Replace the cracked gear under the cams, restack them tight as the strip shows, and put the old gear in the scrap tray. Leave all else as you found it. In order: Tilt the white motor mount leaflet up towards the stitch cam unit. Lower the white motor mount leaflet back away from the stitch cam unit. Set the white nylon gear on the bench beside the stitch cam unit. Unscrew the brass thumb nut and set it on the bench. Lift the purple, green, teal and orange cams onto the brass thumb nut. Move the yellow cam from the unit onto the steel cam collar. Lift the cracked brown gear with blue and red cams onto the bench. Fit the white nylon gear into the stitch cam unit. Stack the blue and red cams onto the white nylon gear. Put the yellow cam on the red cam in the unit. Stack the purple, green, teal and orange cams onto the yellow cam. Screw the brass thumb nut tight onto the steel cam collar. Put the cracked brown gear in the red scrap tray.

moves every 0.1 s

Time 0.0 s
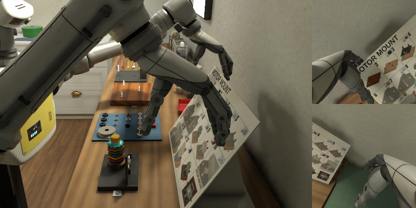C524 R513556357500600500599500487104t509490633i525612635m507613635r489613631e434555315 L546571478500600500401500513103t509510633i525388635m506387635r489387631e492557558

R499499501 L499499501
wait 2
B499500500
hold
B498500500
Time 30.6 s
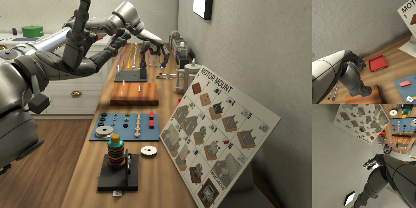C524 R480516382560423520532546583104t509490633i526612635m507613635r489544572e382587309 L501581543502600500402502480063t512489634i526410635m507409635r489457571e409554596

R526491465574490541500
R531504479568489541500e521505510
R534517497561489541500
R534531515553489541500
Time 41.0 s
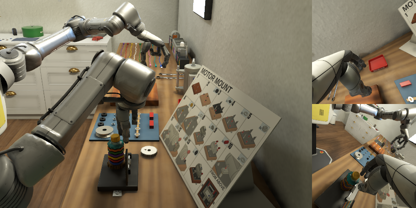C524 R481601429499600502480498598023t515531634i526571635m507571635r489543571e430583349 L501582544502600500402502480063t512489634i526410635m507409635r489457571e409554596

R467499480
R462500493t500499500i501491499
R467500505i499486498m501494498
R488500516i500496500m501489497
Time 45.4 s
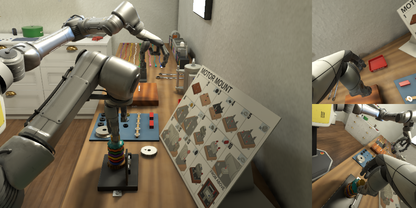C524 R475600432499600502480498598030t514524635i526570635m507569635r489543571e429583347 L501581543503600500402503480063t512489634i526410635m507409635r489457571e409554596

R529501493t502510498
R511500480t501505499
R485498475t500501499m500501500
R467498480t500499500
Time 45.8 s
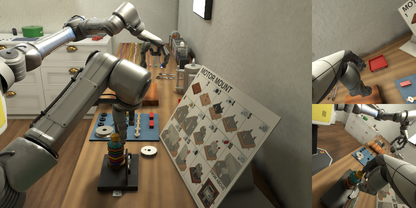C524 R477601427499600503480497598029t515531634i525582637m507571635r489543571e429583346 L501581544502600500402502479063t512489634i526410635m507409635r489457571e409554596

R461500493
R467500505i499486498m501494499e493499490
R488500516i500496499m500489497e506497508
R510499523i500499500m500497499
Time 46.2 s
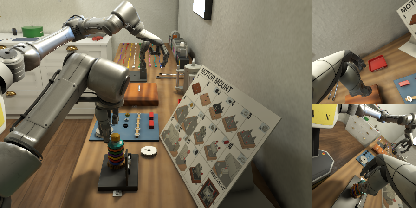C524 R468600430500600502480498598023t515530634i526569635m507570635r489543571e425583341 L501581543503600500402503480063t512489634i526410635m507409635r489457571e409554596

R528500518i500502500
R536500506m500501501
R529500492t502510499
R511499479
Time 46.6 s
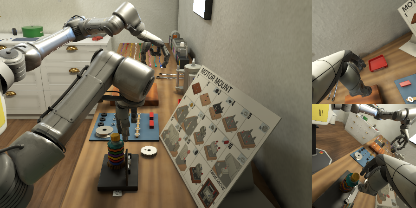C524 R480601432498600502480497598025t515529634i526571635m507571635r489543571e431582350 L501582543502600500402502480063t512489634i526410635m507409635r489457571e409554596

R485498474t500501500
R467498480
R461500493i501491499
R467500505i499485498
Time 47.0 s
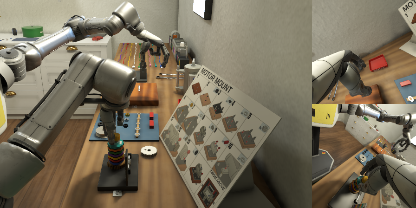C524 R469600426500600502480498598027t515531634i526572635m506576637r489543571e425584341 L501581544502600500402502479063t512489634i526410635m507409635r489457571e409554596

R488500516i500495500m501488497
R510500523i500499500m500496499
R528500518i500502500m500499499
R536499506i500502500m500501500
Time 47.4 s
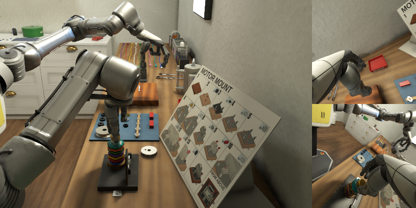C524 R475600432499600502480498598030t514523635i525570635m507569635r489543571e429583347 L501581543502600500402502480063t512489634i526410635m507409635r489457571e409554596

R528500492t502510499e508494512
R511500479
R486498474t500501500
R467498480
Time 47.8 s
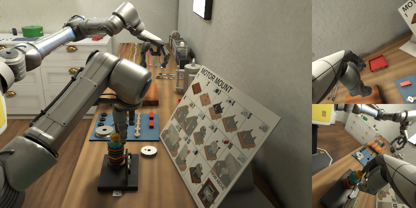C524 R477600427499600503480497598029t515531634i525583637m507570635r489543571e429582346 L501581544502600500402502479063t512489634i526410635m507409635r489457571e409554596

R460500493i501491498
R466500505i499485498m501496499
R488500516i500496499m501489497
R510500523i500500501m500497499
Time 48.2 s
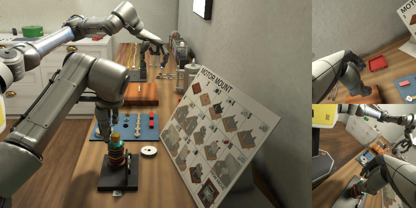C524 R468600430500600502480498598022t515531634i526569635m507570635r489543571e425584342 L501581543503600500402503480063t512489634i526410635m507409635r489457571e409554596

R529500518i500502500m500499500
R536499506m500501501
R527500492t502510499
R510499478
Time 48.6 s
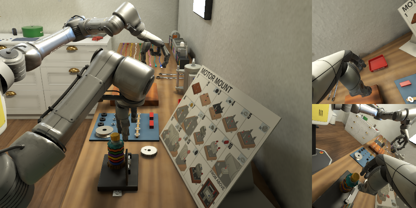C524 R480601432498600502479498598024t515530635i525570635m507570636r489543571e431582350 L501582543502600500402502480063t512489634i526410635m507409635r489457571e409554596

R486499474t500501500e487500479
R469499481
R476500497i501491499
R493501511i499486498m501495498
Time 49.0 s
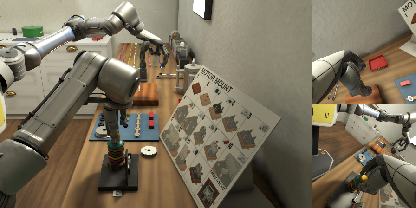C524 R473600427500600503480497598029t515531634i526574636m506579638r489543571e426583343 L501581544503600500402503479063t512489634i526410635m507409635r489457571e409554596

R502500511i499493499m501490497
Ri500499500m500493498
Rm500498500
Ri500502500m500501500
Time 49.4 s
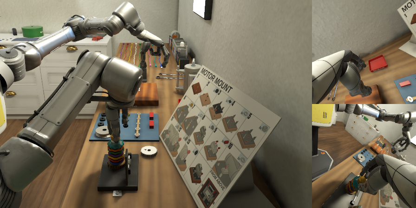C524 R474600429499600502480498598022t515531635i526569635m507569635r489543571e428583345 L501581543502600500402502480063t512489634i526410635m507409635r489457571e409554596

hold
Rt501504500i500497500m499500500
R500499499t501506500m500500501
Rt501505500i500496500
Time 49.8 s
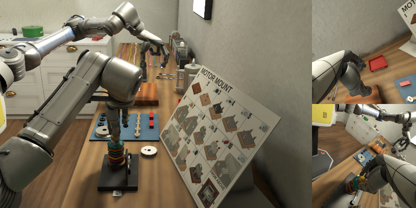C524 R474600429499600502480498598021t516533635i526569636m507571636r489543571e428583345 L501581543502600500402502480063t512489634i526410635m507409635r489457571e409554596

Rt500503499i499499500m500499500
Rt501507498i499497499m500497499r500500499
Rt501511496i499495498m500495497r500500497
R499495499t501512497i499494498
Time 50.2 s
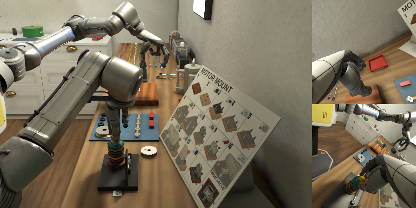C524 R474600429499600502480498598019t516534634i526569635m507570635r489543570e428583345 L501581543502600500402502480063t512489634i526410635m507409635r489457571e409554596

R499487499t501512497i499493498m500495498r500500497
R502483495t500508498i499495499m500497500r500500497
R509487487500502500500t500508498r500500497
R518492477500504500500t500508498m500496499r500501497
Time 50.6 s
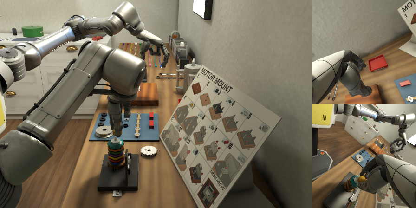C524 R477595426499600502481498598019t516534634i526569636m507570636r489543565e428579345 L501581543503600500402502480063t512489634i526410635m507409635r489457571e409554596

R528496466500505500500t500508498r500501497
R534498458500506500500
R538499454500508499500t500509497i499494498r500501497
R537504455500508499500t500510497
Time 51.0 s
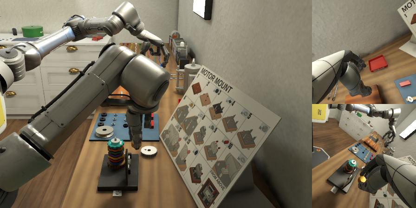C524 R492594408499600503491497600019t516534634i525569635m507569635r489545562e427578344 L501581543503600500402503480063t512489634i526410635m507409635r489457571e409554596

R531512461499506499500t500511497i499493498m500495498r500501498
R522523472499504499500t500512497r500502499
R512535484t500512497e500512500
R505544493499501500500t500512496
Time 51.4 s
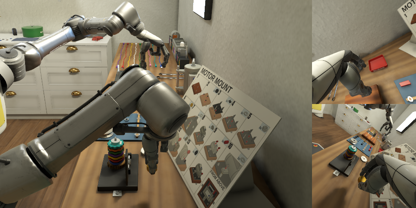C524 R501604398499600503496497600018t516534634i526568635m507569635r489547560e427580344 L501581543502600500402502480063t512489634i526410635m507409635r489457571e409554596

R501547497t500512496
R499544500t500510498i499494499m500496499
R498536500500500499500t500508498i499495499m500497499
R498526500t500510498i499494499m499496499
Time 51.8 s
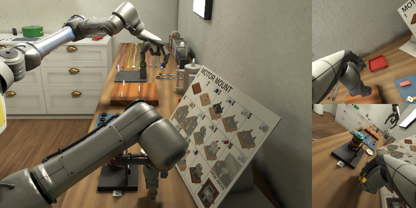C524 R501624398499600502497498600019t516534634i526569636m507569635r489547560e426590343 L501581543502600500402502480063t512489634i526410635m507409635r489457571e409554596

R499517499t500508498i499495499m499497499
R499509499t500508498i499495498
R499503500t500508498m500497499
Rt500508498r500499500
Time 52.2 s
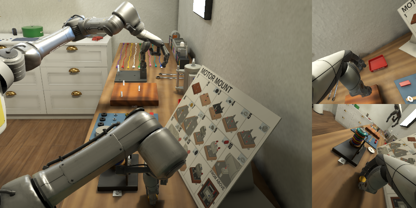C524 R501628398500600502497498600019t516534635i525569635m506569635r489547560e425593343 L501581543502600500402502480063t512489634i526410635m507409635r489457571e409554596

Rt500508498
Rt500508498
Rt500505499i500497500m500498500
R498498499t500501500i500499500m500499500r500501500
Rt500499500i500501500m500501500
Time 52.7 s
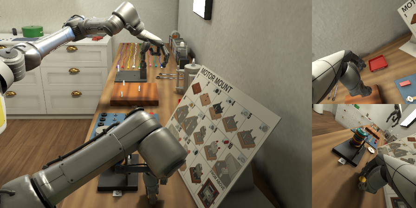C524 R501627398500600502497498600020t516533635i526569636m506570636r489547560e425593343 L501581543502600500402502480063t512489634i526410635m507409635r489457571e409554596

hold
Rt500499500i500501500m500502500
Ri500501500
Rt499496500i500504500m500504500
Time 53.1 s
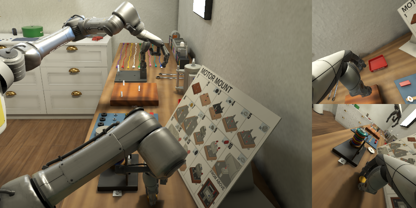C524 R501627398500600502497498600023t515532635i526571636m506572636r489547560e425593343 L501581543502600500402502480063t512489634i526410635m507409635r489457571e409554596

Rt499492500i500508500m500507500r500498504
Rt498489500i500511500m500510500r500497507
Rt498489499i500512500m500511500r500497507
R499495500t498489499i500511500m500511500r500499506
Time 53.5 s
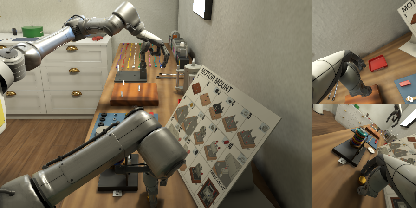C524 R501627398500600502497498600047t514520634i526583636m506583636r489544567e425593343 L501581543502600500402502480063t512489634i526410635m507409635r489457571e409554596

R499486500r500499504
R499474499i500503500m500503500r500500503
R499462499
R499455499
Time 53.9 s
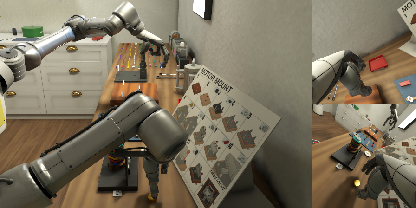C524 R501615398500600502497498600058t513514634i526588636m506588636r489544571e426588343 L501581543502600500402502480063t512489634i526410635m507409635r489457571e409554596

R499453500e506472505
R497455502
R494460505
R487471513
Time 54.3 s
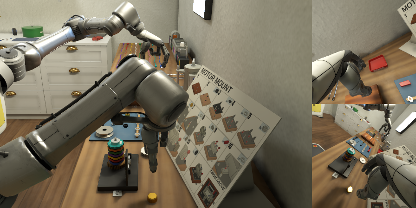C524 R500599399500600502497498600058t513514634i526588636m506588636r489544571e428577344 L501581543502600500402502480063t512489634i526410635m507409635r489457571e409554596

R477484525
R466493536
R458498545
R456501547e497506496
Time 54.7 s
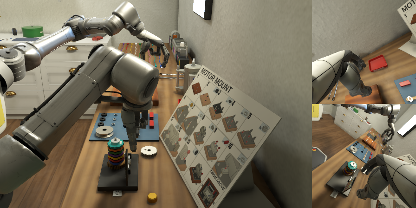C524 R485595416500600502497498600058t513514634i526588636m506588636r489544571e426578342 L501581543502600500402502480063t512489634i526410635m507409635r489457571e409554596

R460503543
R468510534
R479524522
R489533511
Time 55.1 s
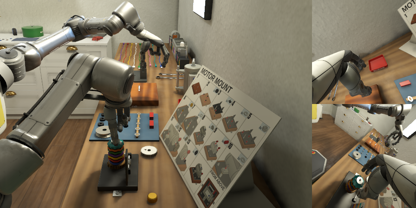C524 R474602429500600501497499600058t513514634i526588636m506588636r489544571e425582341 L501581543502600500402502480063t512489634i526410635m507409635r489457571e409554596

R495534503
R498528500
R498520499
R499510499
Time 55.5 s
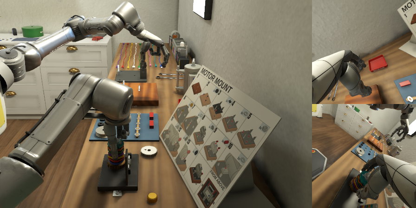C524 R473613429500600502497498600058t513514634i526588636m506588636r489544571e424590340 L501581543502600500402502480063t512489634i526410635m507409635r489457571e409554596

R499504499
hold
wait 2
Rt501504500i500497500m500496499
Rt501507500i500493500m500493499
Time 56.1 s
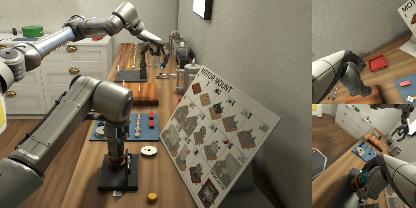C524 R473613429500600502497498600056t513515634i526588636m506587636r489544571e424590340 L501581543502600500402502480063t512489634i526410635m507409635r489457571e409554596

R499500499t502510500i500490500m500490500
Rt501504500i500495500m500495500
Rt501503500i500495500m500499500
Ri500498499m500499499
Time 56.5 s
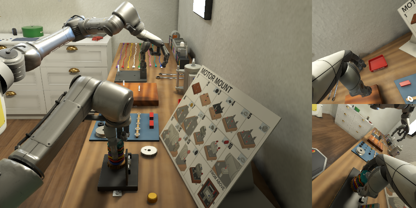C524 R473613429500600502497498600044t514521634i526580636m506581635r489544571e423590340 L501581543502600500402502480063t512489634i526410635m507409635r489457571e409554596

Rt500507499i499496499m500496499r500500498
Rt501511498i499495499m500494499r500500497
Rt501511498r500500497
R499498499t501511498i500494499m500494499r500500497
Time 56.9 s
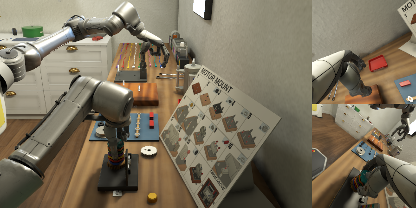C524 R473613429500600502497498600042t514522634i526579635m506580635r489544569e423590340 L501581543502600500402502480063t512489634i526410635m507409635r489457571e409554596

R499492499t500511498r500500497
R499484500t500511498r500500497
R499475500t500511498i499494499r500501497
R499469499t500511498r500501497
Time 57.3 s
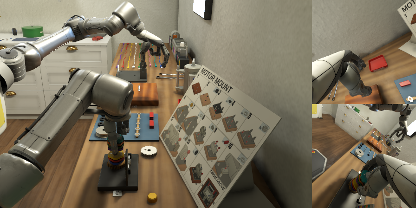C524 R474608429500600502497498600041t514522634i526579635m506580635r489544565e424587341 L501581543502600500402502480063t512489634i526410635m507409635r489457571e409554596

R499467498t500511498r500501497
R501469496t500511498r500501497
R508477489t500511498
R516486480t500511498r500501498
